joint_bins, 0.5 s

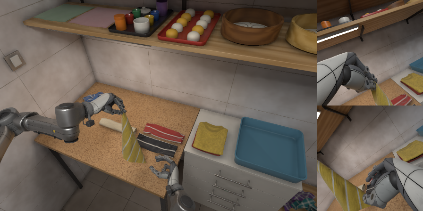R joints 14 56 -45 119 -12 -12 143, 561 -133 991, 17 95 -25, 98 -17 0, 32, tips 15 27 134, 26 75 135, 7 75 135, -11 44 71. L joints 68 54 -57 131 25 -73 90, 640 51 1201, 43 -34 -84, -87 9 -48, 0, tips 17 -43 136, 27 -51 135, 8 -53 136, -11 -47 60. Torso joints 748. Base. Camera 166 -372 1806, 64 33 -69, 41 -91 -5

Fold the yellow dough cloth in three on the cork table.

126 129 129 130 127 128 128 78 128 128 128 128 128 128 128 128 128 128 128 128 129 128 128 131 128 125 129 0 128 128 128 128 128 128 128 128 128 128 128 128 128 121 126 128
